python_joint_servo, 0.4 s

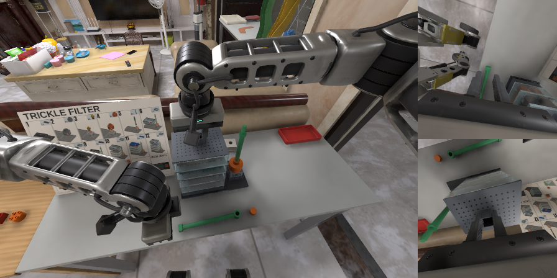R joints 97 14 -95 102 -94 83 80, 406 20 1002, 17 3 -98, -16 99 0, 22. L joints 71 36 -101 139 -117 87 26, 230 101 879, 0 0 -100, 98 19 0, 26. Torso joints 442. Base. Camera 119 -2 1314, 67 -2 -74, -3 -100 0
right.servo_j([1.693, 0.236, -1.660, 1.788, -1.643, 1.454, 1.400])
right.gripper.move(0.022)
left.servo_j([1.237, 0.636, -1.762, 2.428, -2.043, 1.527, 0.448])
left.gripper.move(0.026)
torso.move(0.442)
base.move(0.000, 0.000, 0.000)

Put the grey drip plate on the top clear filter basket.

right.servo_j([1.691, 0.236, -1.663, 1.790, -1.647, 1.451, 1.402])
right.gripper.move(0.036)
